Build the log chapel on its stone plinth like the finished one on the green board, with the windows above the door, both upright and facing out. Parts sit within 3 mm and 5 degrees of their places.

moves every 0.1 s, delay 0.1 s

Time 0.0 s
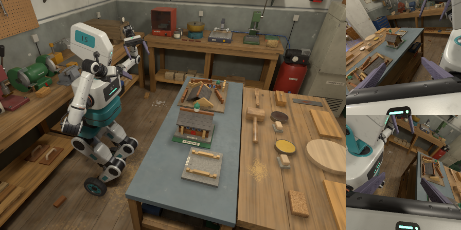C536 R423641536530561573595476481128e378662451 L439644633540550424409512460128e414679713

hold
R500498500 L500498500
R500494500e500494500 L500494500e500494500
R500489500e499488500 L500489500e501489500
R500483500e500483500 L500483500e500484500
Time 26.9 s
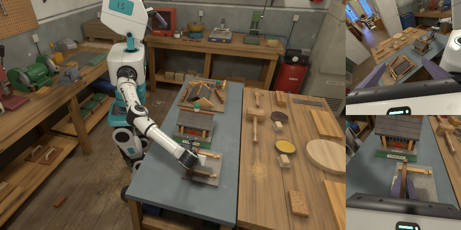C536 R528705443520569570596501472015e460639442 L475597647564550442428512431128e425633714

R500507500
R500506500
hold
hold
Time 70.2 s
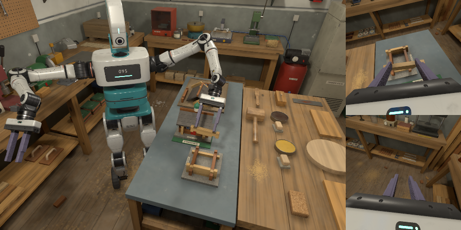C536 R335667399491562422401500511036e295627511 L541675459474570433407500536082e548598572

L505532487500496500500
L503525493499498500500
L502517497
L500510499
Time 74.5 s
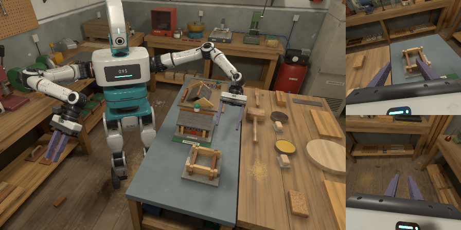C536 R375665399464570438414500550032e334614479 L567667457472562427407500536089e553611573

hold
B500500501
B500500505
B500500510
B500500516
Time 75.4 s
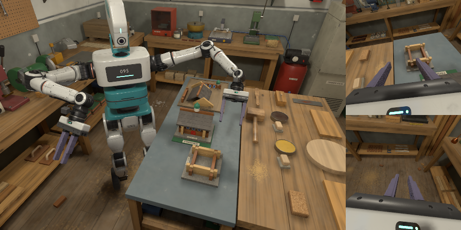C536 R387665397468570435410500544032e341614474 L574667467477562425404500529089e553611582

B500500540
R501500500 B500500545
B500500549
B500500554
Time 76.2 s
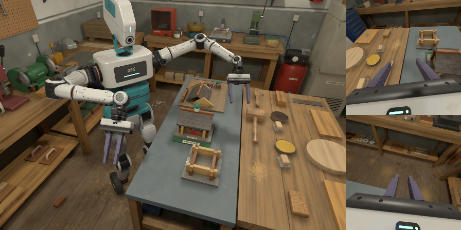C536 R441665396489570429401500515032e375614455 L600668519501562422400500499089e545611622

B500500571
R500500500 B500500574
B500500577
L500500501 B500500579
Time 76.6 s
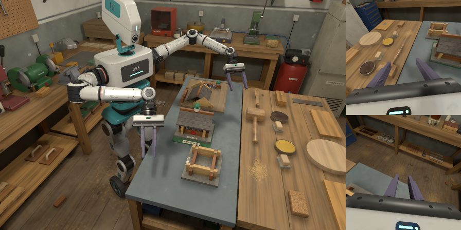C536 R480665405504570428400500494032e402613449 L607667560518562424403500478089e532611649

B500500580
B500500582
B500500583
B500500584
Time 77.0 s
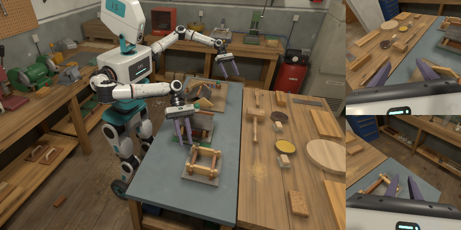C536 R520665426522570432405499469032e434614449 L605668607536562430411500454089e510611675

B500500584
B500500585
B500500585
B500500584
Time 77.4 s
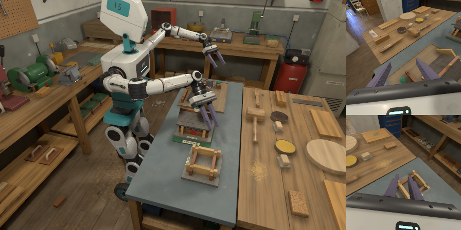C536 R559665462541570441418499443032e473614461 L588667660555562444428500430089e473611699

B500500583
B500500582
B500500581
B500500579
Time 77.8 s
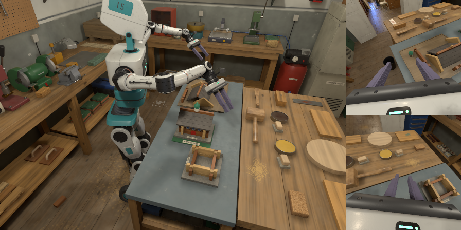C536 R581665496553570451433499426032e494613473 L565667696566562457445500416089e448611707

B500500577
B500500574
B500500572
B500500569
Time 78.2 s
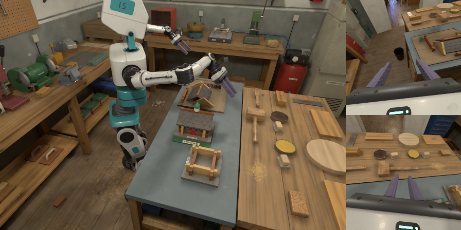C536 R595665537563570465452499412032e516613494 L532667727574562474467500406089e416611711

B500500566
L501500500 B500500562
B500500558
R500500499 B500500554
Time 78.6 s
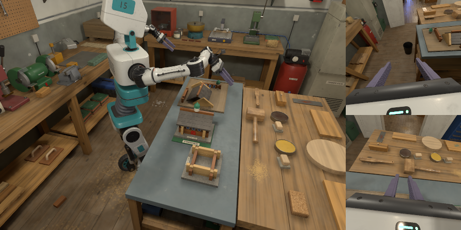C536 R599665574569570479471499404032e531613516 L498667747578562490487500401089e389611707

B500500550
L501500499 B500500546
B500500541
B500500536
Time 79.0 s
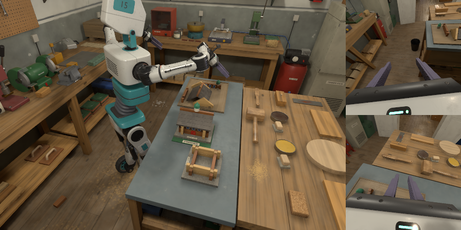C536 R596665605571569491488499401032e540614538 L468667759578562503504500400089e365611700

B500500532
R500500499 B500500527
B500500521
R501500499 L501500500 B500500516
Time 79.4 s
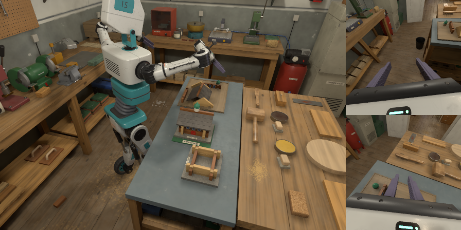C536 R593665620572569497497499400032e542614547 L452667762578562510513500401089e356611696

R501500499 L502500500 B500500511
B500500506
hold
hold
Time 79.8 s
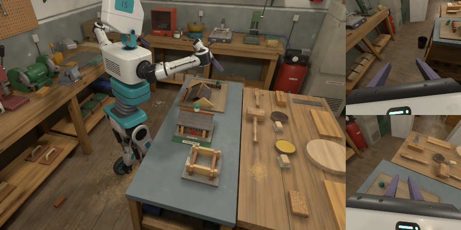C536 R591665626572569500500500400032e543614551 L445667763577562513516500401089e352611693

hold
hold
R498504504500501500500
R495509508500503501500
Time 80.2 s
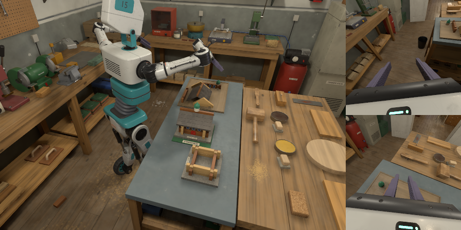C536 R591665626572569500500500400032e543614551 L445667763577562513516500401089e352611693

R490517516500506502500
R486523524500509502500
R482530530500510502500
R479534532501511502500
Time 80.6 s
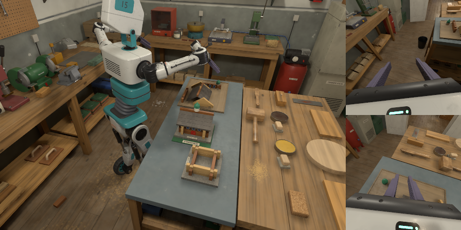C536 R586673634570571492490499401032e541616562 L445667763577562513516500401089e352611693

R480537531501511502500
R483537527501510502500
R489534518501506502500
R494529509501503501500
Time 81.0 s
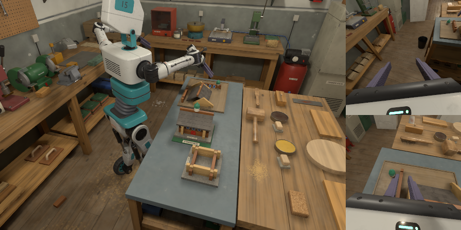C536 R578689647565574482474500403032e533626583 L445668763577562513516500401089e352611693

R498521503
R500513501
R500506501
hold
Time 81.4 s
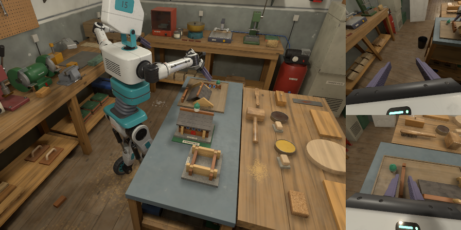C536 R577698648564574481472500404032e531632587 L445667763577562513516500401089e352611693

hold
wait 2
R502503499
R505508499
R507514498
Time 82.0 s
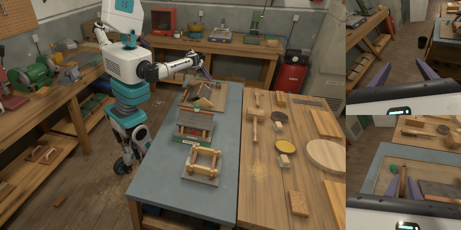C536 R578699648564574482473500404032e531632587 L445667763577562513516500401089e352611693

R507519499
R505520499
R501519500
R500514500
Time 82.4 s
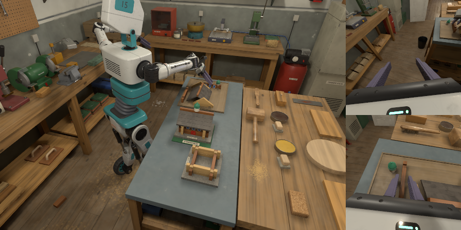C536 R580707647564574482472500404032e530637587 L445667763577562513516500401089e352611693

R500509500
hold
hold
R500500500500500500468
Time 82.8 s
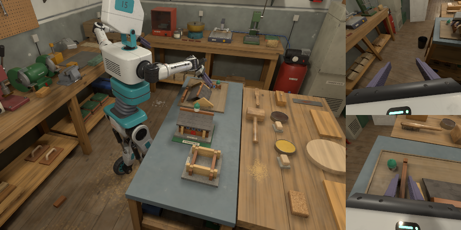C536 R580710647564574482472500404032e530639588 L445667763577562513516500401089e352611693

hold
R500500500
hold
hold
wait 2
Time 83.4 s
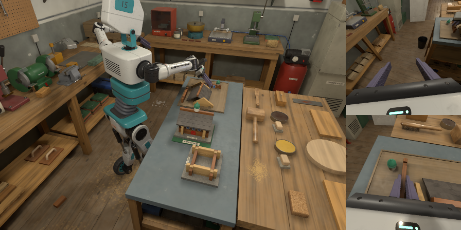C536 R580710648564574482472500404015e530639588 L445667763577562513516500401089e352611693

hold
R500495500
R501489500
R501479500
R500470499
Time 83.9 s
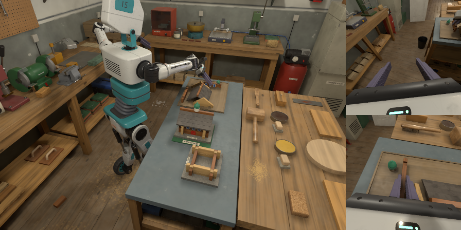C536 R581707648564574482473500404015e530638588 L445667763577562513516500401089e352611693

R499461500
R500454500
R500451500
R500451500
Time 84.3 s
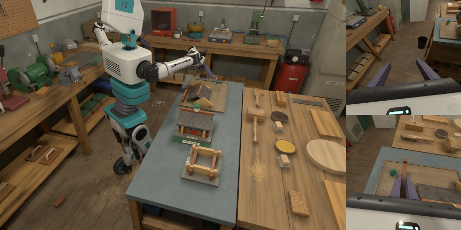C536 R581689648564574482473500404015e532629586 L445667763577562513516500401089e352611693

R500451499
R500452499
R501454500
R500459501
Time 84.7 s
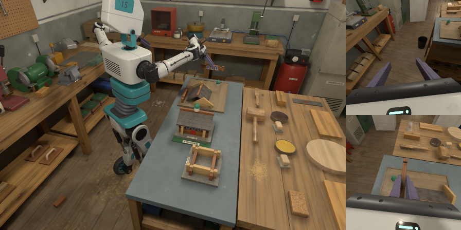C536 R581667647564575482472500404015e531619585 L445667763577562513516500401089e352611693

R500466500
R500474500
R500483500
R500490500
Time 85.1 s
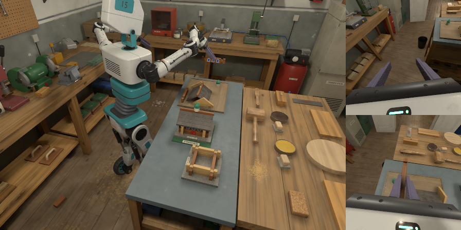C536 R581653647564574482472500404015e528612586 L445667763577562513516500401089e352611693

R500495500
hold
hold
hold
B500500498
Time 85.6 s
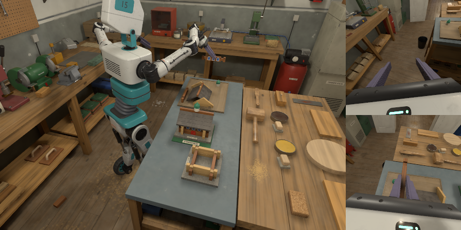C536 R581651647564574482472500404015e527610586 L445667763577562513516500401089e352611693

B500500490
B500500480
B500500470
R501500499 L502500499 B500500460
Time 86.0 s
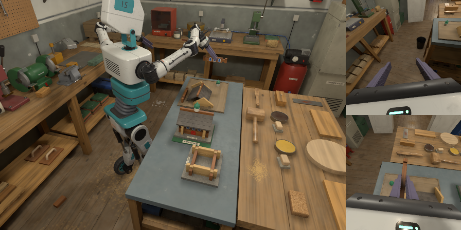C536 R583651641564574479468500405015e527610583 L453667762578562510512500401089e356611695

R501500499 B500500451
R501500498 B500500443
L501499500 B500500437
B500500431
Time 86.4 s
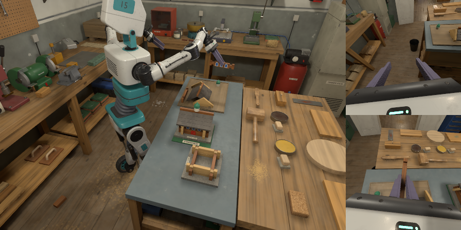C536 R592652613559574469454500411015e528610566 L483668754578562497496500400089e374611703

B500500426
L500500500 B500500423
R500500499 B500500422
B500500423
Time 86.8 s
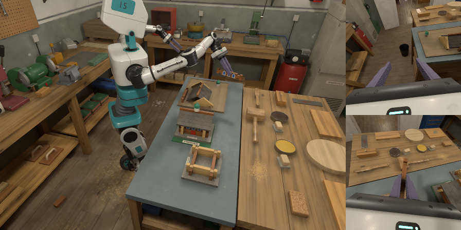C536 R596652572551574457435500424015e523610542 L522668734575562479473500404089e404611710

B500500424
L500500500 B500500426
B500500430
B500500436
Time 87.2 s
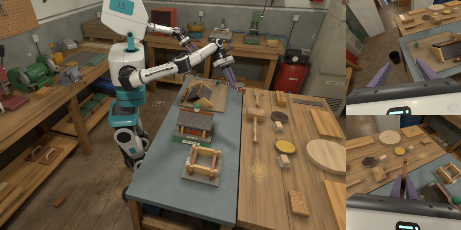C536 R591652531539574446419500441015e512610518 L556668706569562462452500412089e436611709

B500500442
L499499501 B500500450
R500500502 B500500459
L499500501 B500500468
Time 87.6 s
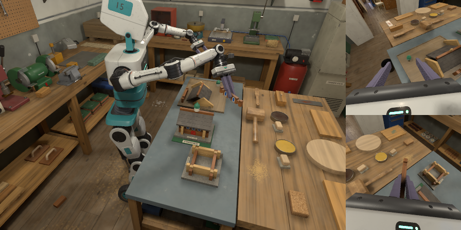C536 R581652502530575440410500456015e500610502 L576667680561562451438500422089e460611704

B500500478
R500499501 B500500489
L499500502
hold
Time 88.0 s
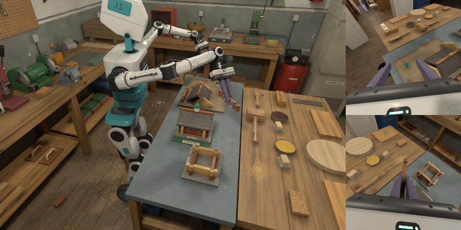C536 R576652494526574439408500461015e495610496 L582667671558562448433500425089e469611700

R500500501
hold
hold
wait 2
R497502496500501500500
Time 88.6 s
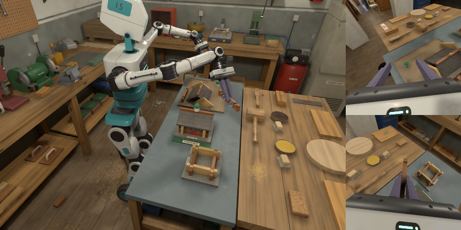C536 R577652494526574438408500461015e495610497 L582667672559562448434500425089e468611701

R492504491500503500500
R485508483500506500500
R478512475500509500500
R472516468500511500500
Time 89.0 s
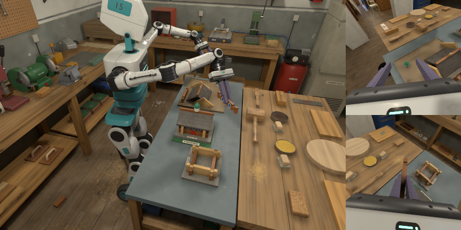C536 R573653490524574437406500465015e494611492 L582667672559562448434500425089e469611701

R469518464500513501500e486499470
R467518462500514501500e483489474
R466517462500514500500e482486476
R466518462500514500500e483495475
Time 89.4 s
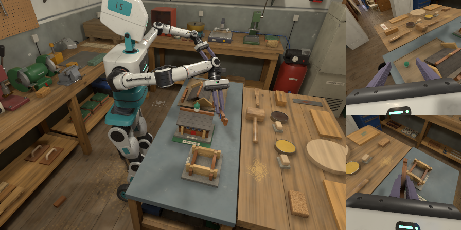C536 R560661475512574434401500483015e488610479 L582667672559562448434500425089e469611701

R466519462501513501500e484504473
R466519463501513501500e485508474
R467519463500514501500e484509476
R468520463499513500500
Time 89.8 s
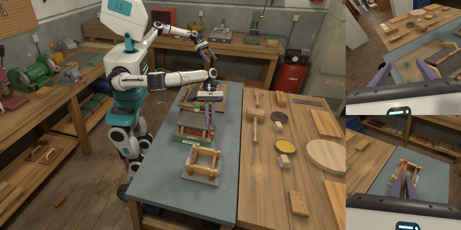C536 R545670458498575433400500503015e481610467 L582667672559562448434500425089e469611701

R469522465499513500500
R471526469500511501500
R477529475500509501500
R485528483500506500500
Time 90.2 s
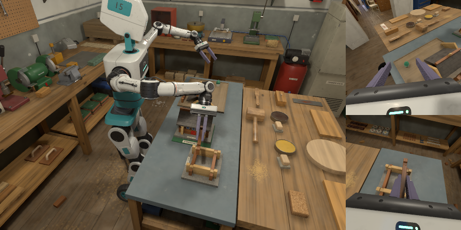C536 R531680443485574435403500522015e474615458 L582667672559562448434500425089e469611701

R492525490500504500500
R496519496
R499511499
R500505501
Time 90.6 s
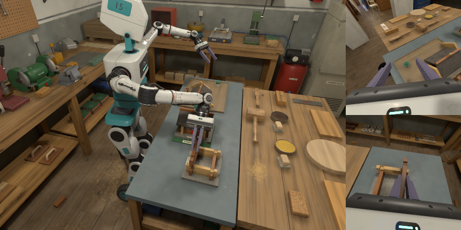C536 R527691437480574436404499529015e472621455 L582667672559562448434500425089e469611701

hold
hold
hold
hold
R501503500500500499500
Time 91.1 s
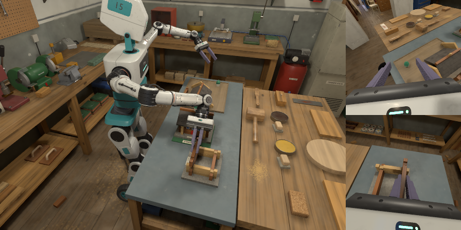C536 R527692437480574436404499529015e472621455 L582667672559562448434500425089e469611701

R501507500500500498500
R500509500
R500510500
R500510500
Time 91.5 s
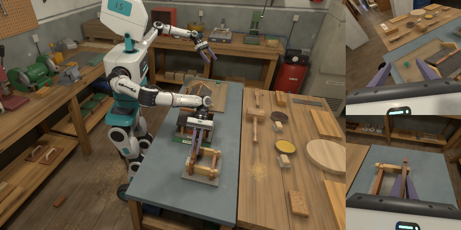C536 R527695437482574436404501529015e472622455 L582667672559562448434500425089e469611701

R500508500
R500506500
R500505500
R500503500
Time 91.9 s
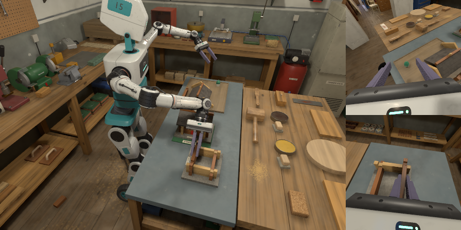C536 R527698437481574436404501529015e473624455 L582667672559562448434500425089e469611701

hold
hold
R500500500500500500521
hold
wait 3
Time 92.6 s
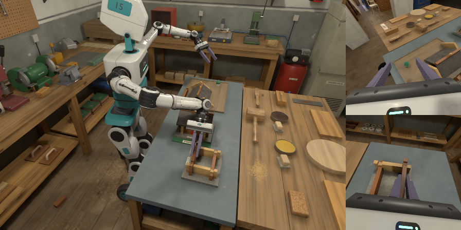C536 R527699437482574436404501529023e473624455 L582667672559562448434500425089e469611701

hold
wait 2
R500494500
R500486500
R500474500e495486499
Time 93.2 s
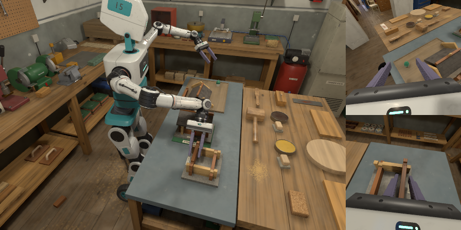C536 R527698437482574436404501529036e473624455 L582667672559562448434500425089e469611701

R500463501e494480500
R501454503500498500500
R503449506500496500500
R505448511499493500500
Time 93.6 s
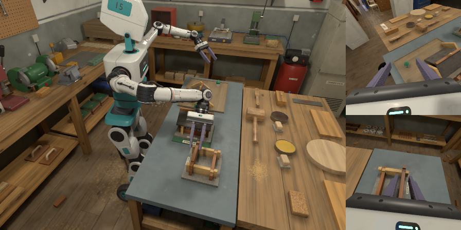C536 R527683438483575436404501527036e470616455 L582667672559562448434500425089e469611701

R508451517499490500500
R512461523499487501500e499479508
R515472528499484501500e499476511
R516485530499482500500e500482510
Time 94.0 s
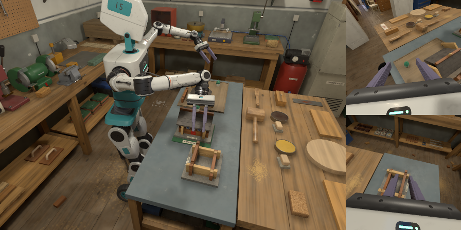C536 R531662445493574433401502513036e468607457 L582667672559562448434500425089e469611701

R516494531500481500500e501491506
R516500532500481500500e503495505
R516501532500481500500
R516502533500481500500
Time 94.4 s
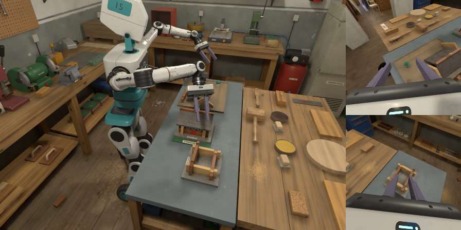C536 R538658459512573433401501484036e469602460 L582667672559562448434500425089e469611701

R516501533500481500500
R515502532500481500500
R515501533500482500500
R515501533500482500500
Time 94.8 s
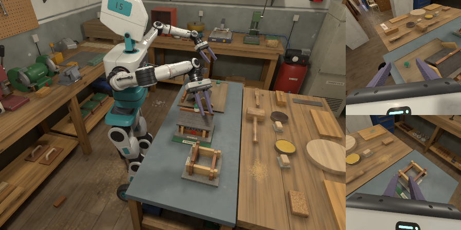C536 R544658473531573439410501456036e471601462 L582667672559562448434500425089e469611701

R514502534500481500500
R512502534500481499500
R510502535500481499500
R509501535500481500500
